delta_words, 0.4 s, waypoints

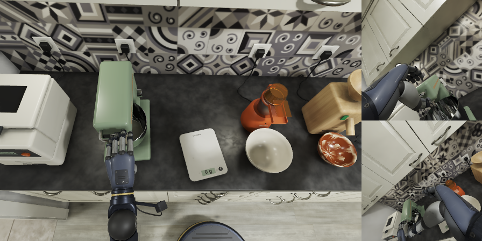R 310 297 75, -93 23 28, 32 15 94, 96, tips 15 -12 123, 21 106 124, 4 106 125, -13 107 122, -28 104 102. L -134 601 218, -11 50 86, 2 87 -50, 56, tips 15 -11 124, 21 -82 125, 4 -82 125, -13 -83 121, -27 -85 109. Camera 895, 3 89 45, 100 -4 0

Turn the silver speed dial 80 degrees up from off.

R right 0 L right 1 up 1 open 1t500500500m500500500r500500500l500501501
